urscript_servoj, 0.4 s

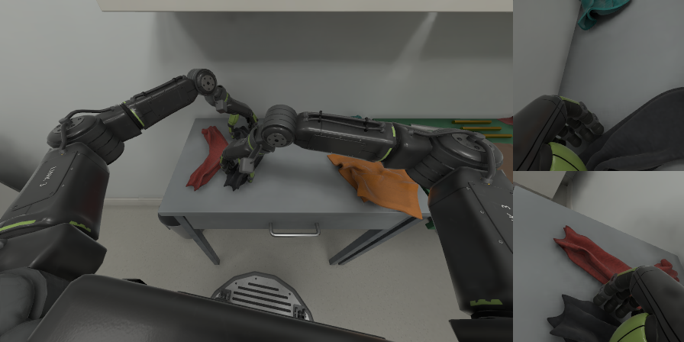R joints 89 13 -88 101 77 -57 19, 406 123 794, 1 0 -100, 31 95 0, 61, tips 15 9 125, 21 85 126, 4 85 125, -13 85 121, -28 88 109. L joints 84 38 -79 73 97 -61 -23, 604 154 792, 0 0 -100, -58 81 0, 61, tips 15 -8 124, 22 -84 125, 4 -85 125, -13 -86 121, -28 -88 109. Torso joints 228. Base. Head 10 50. Camera 99 15 1192, 63 11 -77, 17 -98 0
servoj([1.5449, 0.2340, -1.5285, 1.7665, 1.3497, -0.9910, 0.3257]) # right
rq_move(92) # right
set_thumb([0.015, 0.009, 0.125]) # right
set_index([0.021, 0.085, 0.126]) # right
set_middle([0.004, 0.085, 0.125]) # right
set_ring([-0.013, 0.085, 0.121]) # right
set_little([-0.028, 0.088, 0.109]) # right
servoj([1.4640, 0.6560, -1.3732, 1.2756, 1.6869, -1.0642, -0.3929]) # left
rq_move(92) # left
set_thumb([0.015, -0.008, 0.124]) # left
set_index([0.022, -0.084, 0.125]) # left
set_middle([0.004, -0.085, 0.125]) # left
set_ring([-0.013, -0.086, 0.121]) # left
set_little([-0.028, -0.088, 0.109]) # left
set_torso([0.228])
set_base([0.000, 0.000, 0.0000])
set_head([0.1754, 0.8715])

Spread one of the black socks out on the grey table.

servoj([1.5670, 0.2328, -1.5062, 1.7650, 1.3785, -1.0134, 0.3211]) # right
rq_move(91) # right
set_thumb([0.015, 0.008, 0.124]) # right
set_index([0.021, 0.084, 0.126]) # right
set_middle([0.004, 0.084, 0.125]) # right
servoj([1.4766, 0.6541, -1.3677, 1.2744, 1.6895, -1.0790, -0.3877]) # left
rq_move(91) # left
set_index([0.021, -0.085, 0.125]) # left
set_middle([0.004, -0.084, 0.125]) # left
set_ring([-0.013, -0.085, 0.121]) # left
set_little([-0.027, -0.088, 0.109]) # left
set_base([0.000, 0.000, -0.0002])
